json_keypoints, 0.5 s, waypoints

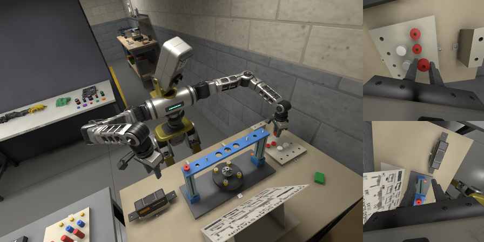R 473 -245 1144, 0 -1 -100, -86 -51 0, 40. L 386 548 861, 0 0 -100, -92 40 0, 28. Base. Camera 907 -229 1685, -75 24 -61, 41 90 -16
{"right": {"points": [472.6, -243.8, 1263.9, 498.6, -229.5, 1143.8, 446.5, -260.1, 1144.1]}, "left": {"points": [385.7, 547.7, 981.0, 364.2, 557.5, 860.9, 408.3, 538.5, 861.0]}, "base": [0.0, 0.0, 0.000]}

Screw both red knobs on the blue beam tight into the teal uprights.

{"right": {"points": [463.1, -172.6, 1247.7, 474.2, -145.1, 1127.6, 451.8, -201.3, 1127.9]}, "left": {"points": [414.1, 461.5, 1082.6, 395.9, 462.3, 962.7, 431.3, 461.9, 962.6]}, "base": [-0.2, -0.1, 0.000]}
